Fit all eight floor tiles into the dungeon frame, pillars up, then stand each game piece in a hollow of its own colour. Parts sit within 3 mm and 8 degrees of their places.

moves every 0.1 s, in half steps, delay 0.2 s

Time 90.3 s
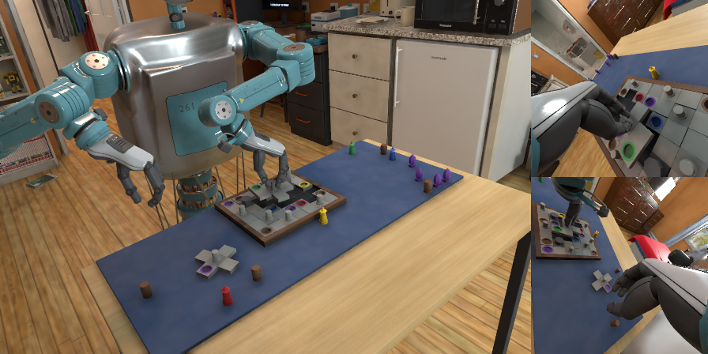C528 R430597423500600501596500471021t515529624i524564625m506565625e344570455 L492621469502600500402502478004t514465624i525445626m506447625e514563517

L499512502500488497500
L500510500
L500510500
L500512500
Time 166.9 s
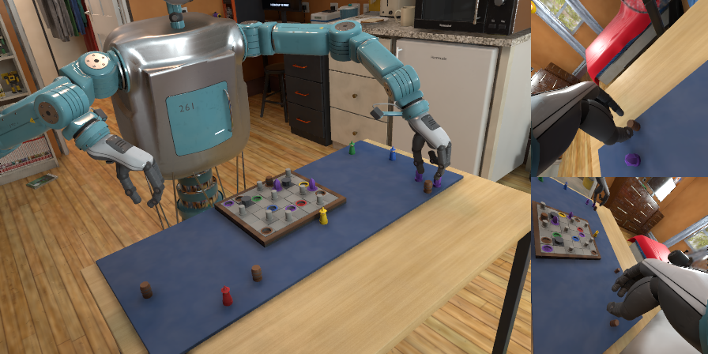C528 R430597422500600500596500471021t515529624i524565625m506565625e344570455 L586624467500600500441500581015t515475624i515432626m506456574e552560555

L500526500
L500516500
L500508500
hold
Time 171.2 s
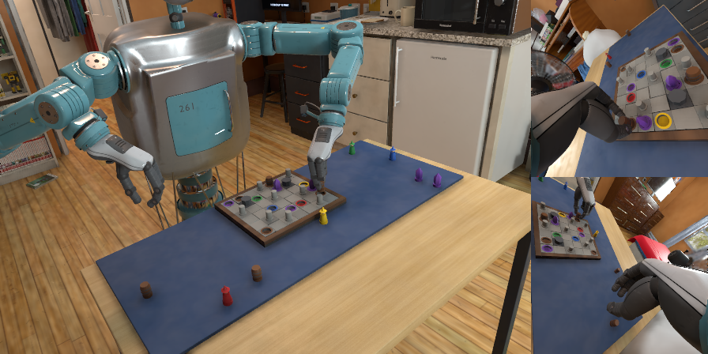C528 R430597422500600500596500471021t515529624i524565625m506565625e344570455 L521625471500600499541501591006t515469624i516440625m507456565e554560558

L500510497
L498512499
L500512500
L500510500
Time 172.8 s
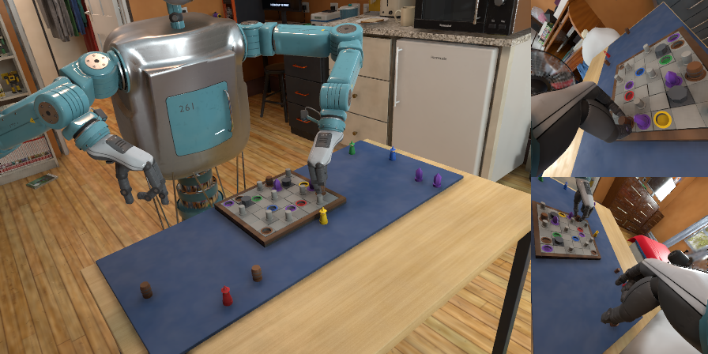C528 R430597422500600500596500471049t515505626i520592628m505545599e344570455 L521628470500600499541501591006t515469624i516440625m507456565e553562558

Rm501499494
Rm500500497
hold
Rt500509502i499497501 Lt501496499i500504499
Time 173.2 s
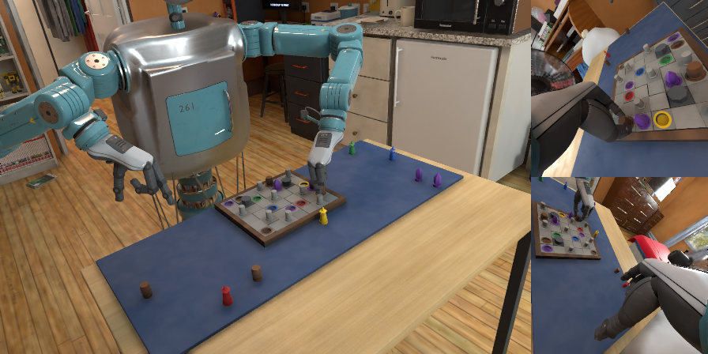C528 R430597422500600500596500471070t515489623i516605624m506543577e344570455 L521628470500600499541501591006t515469624i516440625m507456565e553562558

R504502498t500514502i499492502 Lt500499500i500501500
R511504496500502500500t500517501i499489501 Lt500501500i500499500
R529510489500504500500t500512500i500488500 L500502500t500501500i500499500
R546518480500506500500t500510500i500489500 Lt500502500i500498500
R565524475500510500500t500512500i500488500 Lt500502500i500498500
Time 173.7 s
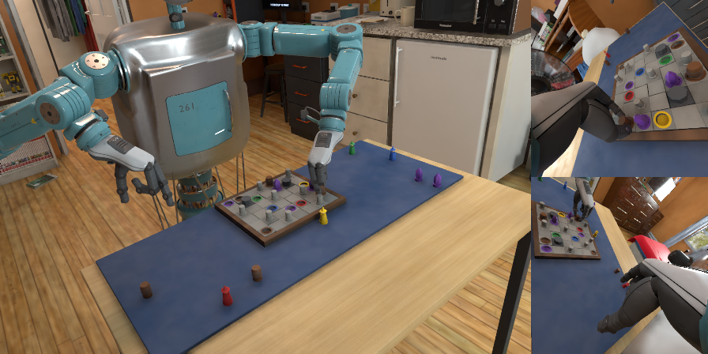C528 R431598422500600500596500471055t515501625i515598626m506544575e345571455 L521628470500600499541501591007t515470624i515439626m507456565e553562558

R576528471500512500500t500515500i500487500 L500500500t500504500i499494500m500500501
R583532468498512499500t500512500i500489500 L500494500m500500505
R584534467498512499500t500509500i500488500 L502486501t500501500i500496500
R586532465498512499500t500498500i500498500m500500499 L505466507500498500500
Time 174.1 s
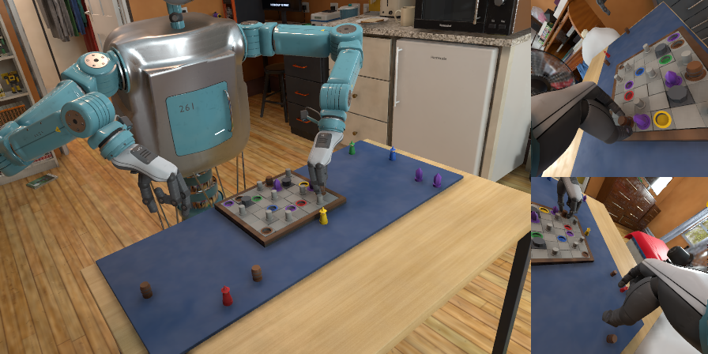C528 R444602417500600501594500465032t515516625i515582625m506544575e358576449 L521628470500600500541500591011t515473624i515437626m507456565e553562558

R587532467497512500500t501503499i501494499m500500498 L512448517500496500500m500500502
R586532468497514500500t500502500i500496500m501500500 L529434538500490500500m500500502
R583532468498514499500t500502500i500497500e584502497 L547434557500486500500m500500502
R576532471498512499500t500505499i500495499m500500499 L560442572500482500500m500500502
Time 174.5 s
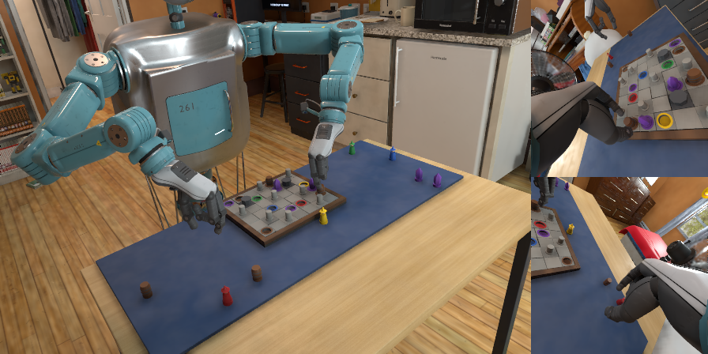C528 R462609410500600500590500457023t515521624i515574625m506544574e376581446 L522622471500600499539501592014t515474624i515432626m507456570e554559560

R565530475498510499500t500499500i499500500m499500500 L567452583502478501500m499500502e517476602
R545532482t500503500i500497500 L571458588502476501500e509478606
R525530487498504499500t500499501i500501501m500500501 L569460590502476501500m500500502
R509522495t500502500i500498500 L569460590502478501500m500500501
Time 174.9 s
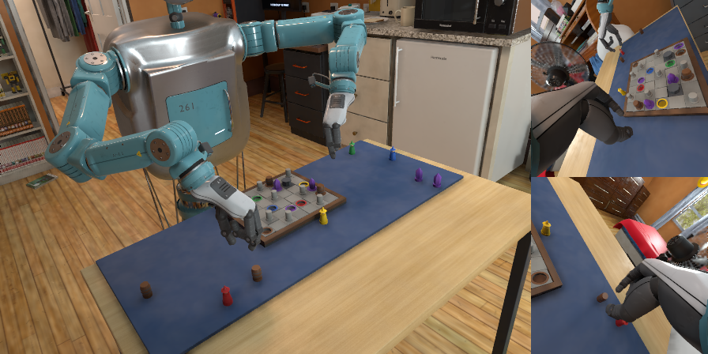C528 R478616404500600501586501449016t515526624i515569625m506544573e393581446 L534609486500600499527501596014t515474624i515432626m507456573e559553579

R503514500t500499500i500499500 L567464586503478500500
R501506498i500499500 L560468572501480498500
Rt500499500 L547476557503486500500
L530484536502492501500
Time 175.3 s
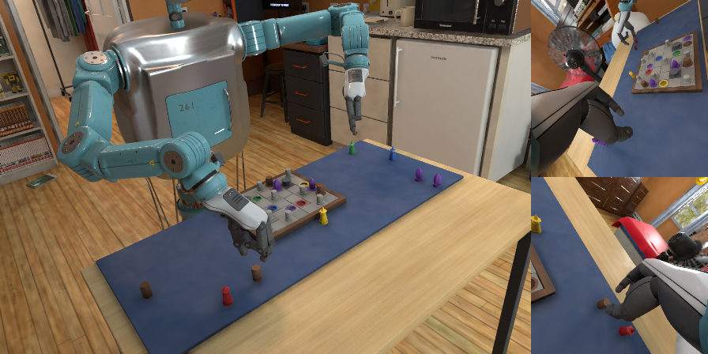C528 R481621402500600500585500448015t515526624i515569625m506543574e397582447 L548601505500600499510501599014t515474624i516432626m506457574e557552601

L516492518500494500500
hold
hold
hold
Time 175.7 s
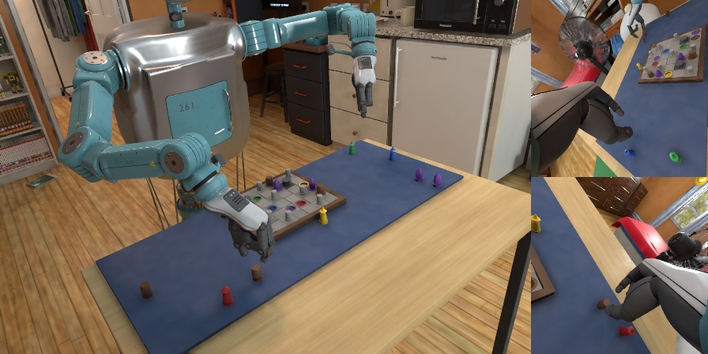C528 R481621402500600500585500448016t515525624i515569625m506543574e397582448 L555597514500600499502501600014t515474624i516432626m506457574e555553610

R500502500
R500504500
R500512500
R501522498
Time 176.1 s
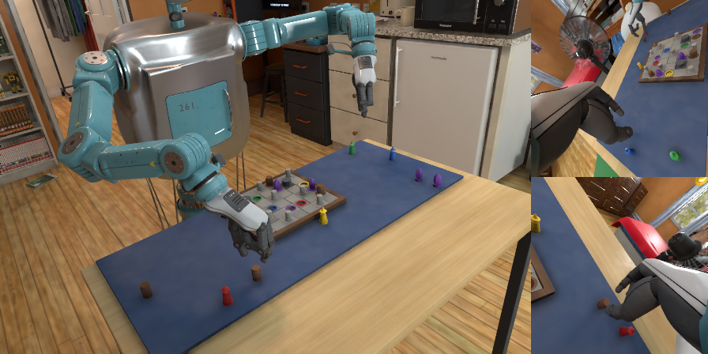C528 R481621402500600500585500448016t515525624i515569625m506543574e397582448 L556597514500600500502500600014t515474624i516432626m506457574e555552610

R501530498
R500534500
R500532500 L500498500
R500524500
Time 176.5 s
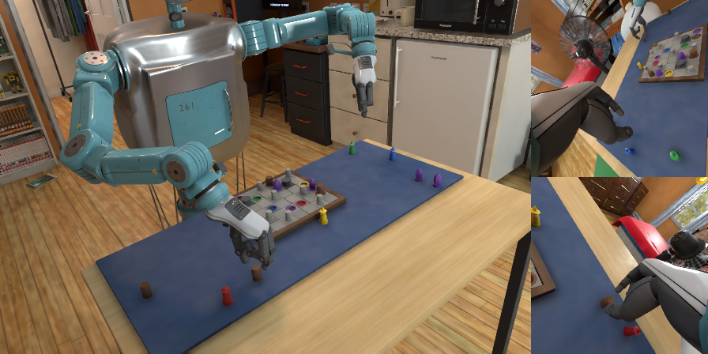C528 R481626402500600500585500448016t515525624i515569625m506543574e397584448 L556597514500600500502500600014t515474624i516432626m506457574e555552610

R500516500
R500508500
hold
hold
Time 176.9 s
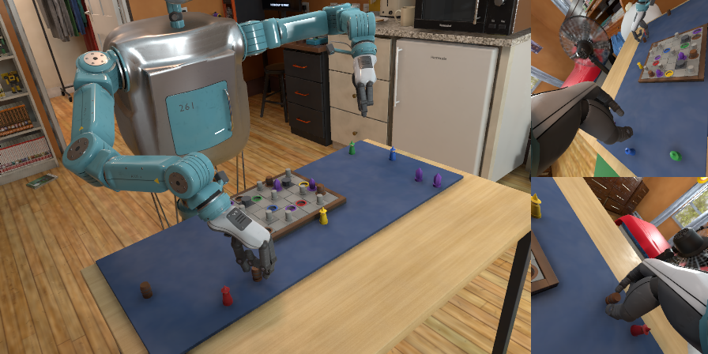C528 R481631402500600500585500448016t515525624i515569625m506543574e398586449 L556597514500600500502500600014t515474624i516432626m506457574e555552610

R500500500
hold
Rt500503500i500497500
Rt500505500i500495500
Rt500505500i500495500
Rt500505500i500494500
Rt500504500i500494500
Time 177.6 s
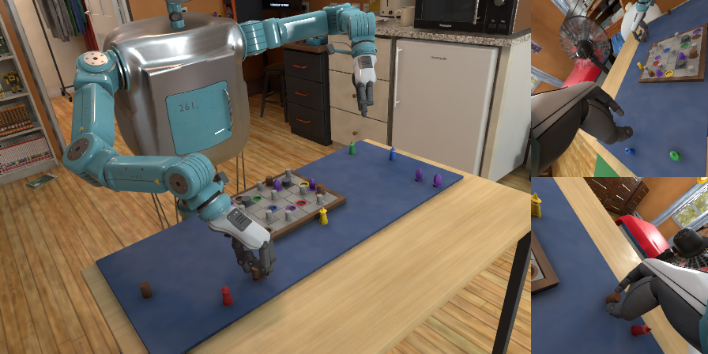C528 R481631402500600500585500448012t515528624i515566626m506543574e398586449 L556597514500600500502500600014t515474624i516432626m506457574e555552610

Rt500504500i500494500
Rt500501499i500497499
Rt500506498i501494498m500500498
R500500500m500500497
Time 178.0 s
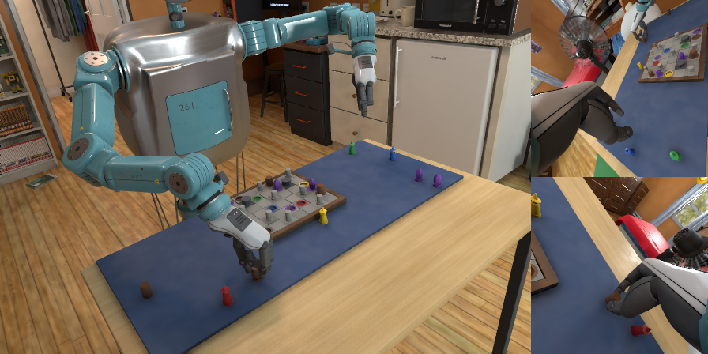C528 R481631402500600500585500448007t515531625i515561626m506544574e398586449 L556597514500600500502500600014t515474624i516432626m506457574e555552610

R500496500t500508498i501494498
R502488501m500500497
R501472508m500500497
R502456520t501506499m500500497
